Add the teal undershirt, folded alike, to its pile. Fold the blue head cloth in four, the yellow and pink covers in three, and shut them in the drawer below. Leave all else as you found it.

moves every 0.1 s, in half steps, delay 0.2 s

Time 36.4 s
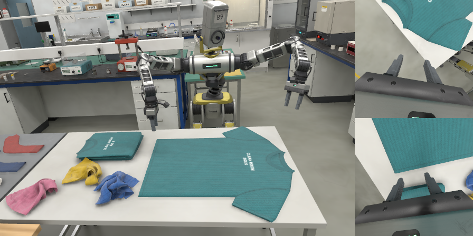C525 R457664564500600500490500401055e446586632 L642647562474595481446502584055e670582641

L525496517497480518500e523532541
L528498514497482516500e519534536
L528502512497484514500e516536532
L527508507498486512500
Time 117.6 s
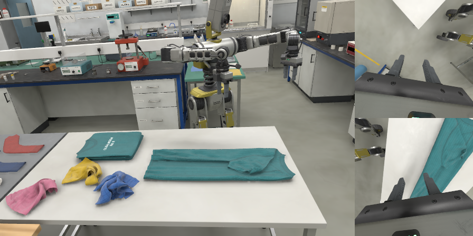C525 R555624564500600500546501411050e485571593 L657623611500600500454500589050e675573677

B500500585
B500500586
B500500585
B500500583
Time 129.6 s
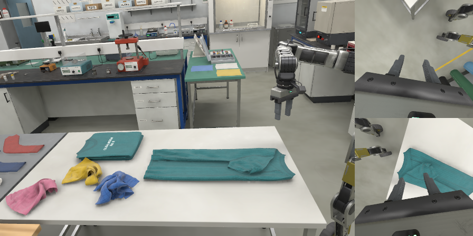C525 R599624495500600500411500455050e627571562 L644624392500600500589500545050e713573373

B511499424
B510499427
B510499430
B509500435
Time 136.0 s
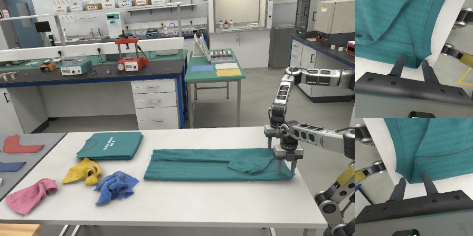C525 R612690529500600500400500509045e650612586 L607690481501600500600499490045e631616416

hold
L502500500
R500500500
hold
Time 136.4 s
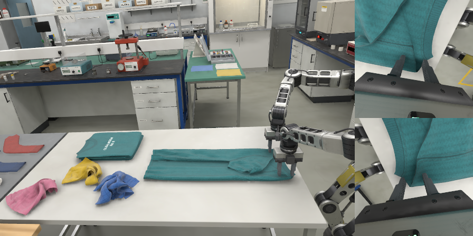C525 R612693529500600500400500510045e649615586 L607693481500600500600500490045e631617417

hold
R500502500 L500502500
R500506500 L500504500
R500508500 L500506500
R500508500 L500508500
R500506500 L500508500
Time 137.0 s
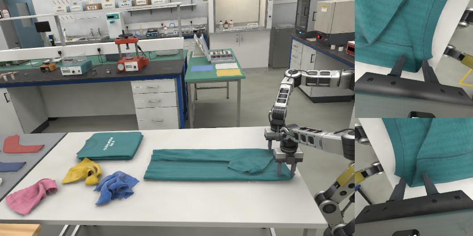C525 R612694529500600500400500510045e649615586 L607694482500600500600500490045e631617417

R500506500 L500506500
R500508500 L500504500
R500508500500500500490 L500504500500500500494
R500508500500500500490
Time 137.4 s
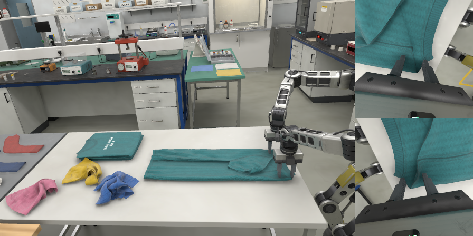C525 R612695529500600500400500510045e649616586 L607695482500600500600500490045e631618417

R502508500498500498504 L498504500500500500494
L500506500500500498490
R500508502500500498490
R500508500500500498490 L502506498500500498503
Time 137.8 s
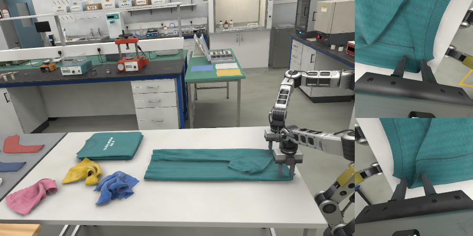C525 R612695529499600500400499510039e649616586 L607695482500600500600500490029e631618417

R504508501500500498500
R504508501500500498503
R502508500500500498495 L500506498500500500490
R502510500500500498490 L500506500500500500490
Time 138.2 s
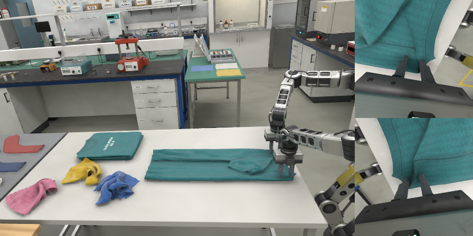C525 R612695529499600500400499510032e649616586 L607695482500600501600500490032e631618417

R504508501 L502506498498500498503
R504508501500500498503 L502506498
R504508503500500498496 L500506500500500498490
L500506498500500498490
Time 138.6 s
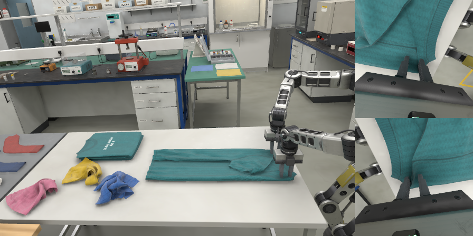C525 R612695528498600500400498510024e649616585 L607695482500600500600500490026e631618417

R502510500 L500506498498500498503
hold
R504508501499500496492 L500508498500500500493
L500506498500500500490
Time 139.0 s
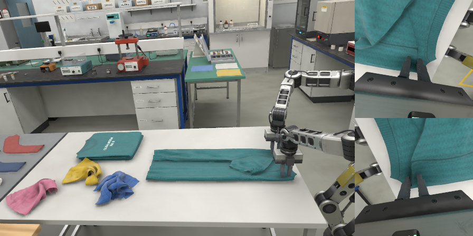C525 R612695528498600500400498510019e649616585 L607695482500600500600500490019e631618417

R504510503500500498500 L500506498500500498494
L502508500500500498504
R504508503500500498496 L500506500500500500496
hold
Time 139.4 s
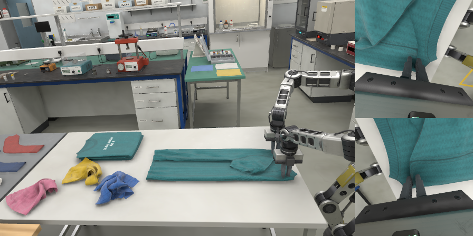C525 R612695528499600500400499510011e649616586 L607695482500600501599500490013e631619417

R502510500 L502508498498500498500
hold
L502506500
hold
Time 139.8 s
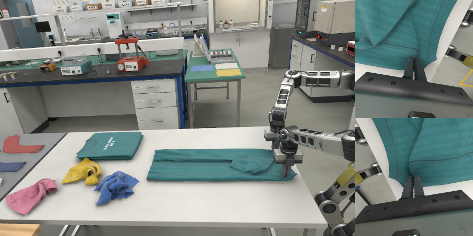C525 R612695528499600500400499510006e649616586 L607695482500600500599500490006e631618417

R504508503 L500508500
hold
L502506498
R502510500
hold
hold
hold
hold
L500508500
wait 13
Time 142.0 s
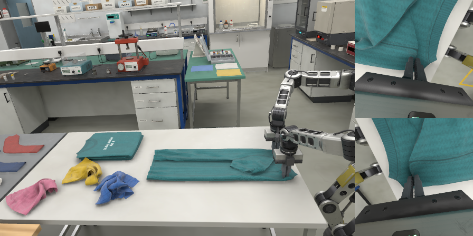C525 R612695528499600500400499510006e649616586 L607695482500600500599500490006e631619417

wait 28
R504506503 L502504498
R506504503 L505502497
R507502503 L505500497
R508498502 L505498497500500500495
R506498501 L505496497
R504496501 L504494499
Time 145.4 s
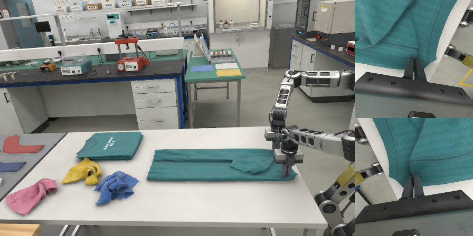C525 R612695529499600500400499510005e650616586 L608695481500600500599500490005e631618417

R504498503500500500495
hold
hold
hold
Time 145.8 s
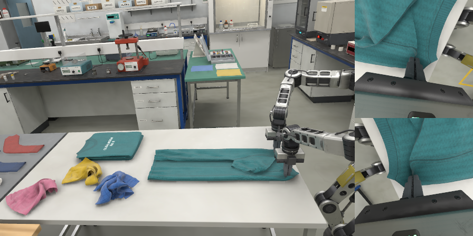C525 R613694529499600500400499510003e650615587 L608694481500600500599500490002e631618416

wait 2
B496500500
B483500500
B468500500
R504498499 B457500500
L502498498 B457500500
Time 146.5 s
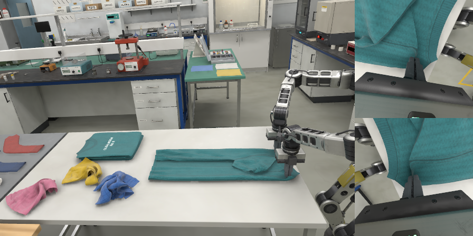C525 R615694529500600500400500510003e653615587 L610694481501600500599499490002e634618416

B466500500
B483500500
hold
hold
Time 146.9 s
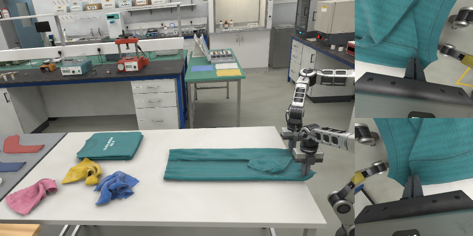C525 R634694527499600500400499510003e671615585 L629694479500600500599500490002e652618413

hold
hold
hold
hold
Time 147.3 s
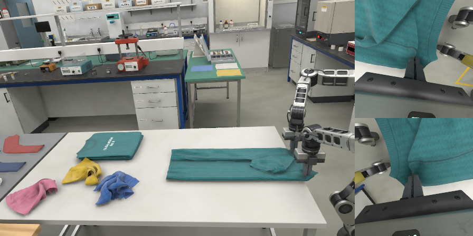C525 R634694527500600500400500510003e670615585 L629694479500600500599500490002e652618413

R500500500 L500500500
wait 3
R500500500500500500517 L500500500500500500518
hold
hold
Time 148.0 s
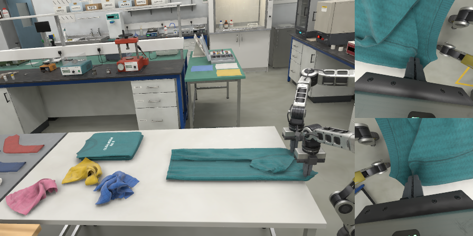C525 R634694527500600500400500510003e670615585 L629694479500600500599500490005e652618413

hold
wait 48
R500478500501500504506 L500478500501500506505
R500456500502500511514 L500456500502500513513
R500448500502500521500 L502450500502500519500
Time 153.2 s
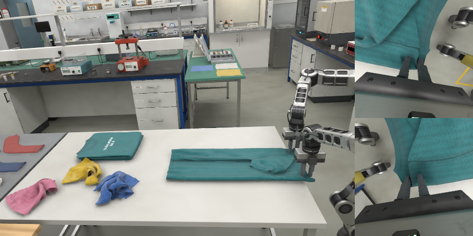C525 R634692527499600500400499510024e671614585 L629692479499600500599501490025e652617413

R504460501503500527505 L504460499503500527506
R508474502504500531500 L509474498502500531500
R514482501504500533506 L515484497502500533505
R519488498504500533500 L519488498503500535500
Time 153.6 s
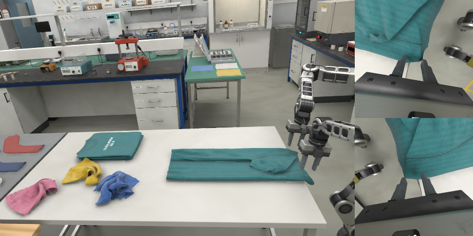C525 R634684527483598502402483509039e673610588 L629684478483599502598517490039e653613409

R523490496503500535506e506492509 L523488496503500535506
R527490499503500535500 L527490497503500535500e500498498
R529490499504500533505 L527492497503500535505e497502504
R527492497504500533500 L527492497503500535500e494510511
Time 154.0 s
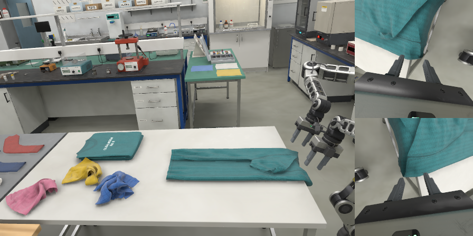C525 R639681526458591504410458508051e675608591 L634681478458591504590542491050e654611406

R525494497503500535506 L525492497504500533506
R523494496503500535500 L523494498504500533500
R521496498503500535504 L518496500503500535504
R516500499503500535500 L516500499503500535500
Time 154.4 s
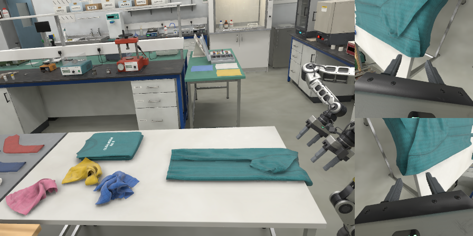C525 R644679526436577506424436507062e674610590 L640679477437577507577564492061e653613408

R515508499503500535505 L516508499503500535505
R513516496503500535500 L515518499503498535500e490546549
R513524496503500535504 L513524498503500535504e496552552
R513532498503500535500e499580465 L512530500503500535500e508574534
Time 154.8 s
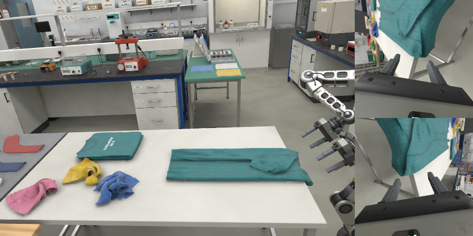C525 R648680526419558508443418506071e671618585 L644680477419558508557582494070e652621415

R515536499503500535504e513590476 L514536501503500535504e533610496
R513536498504500531500e523586484 L513538498504500531500e547612477
R511534498503500527500e536584501 L511534496503500527500e550592475
R506528499502500521500e539568510 L508526500502500521500e538562485
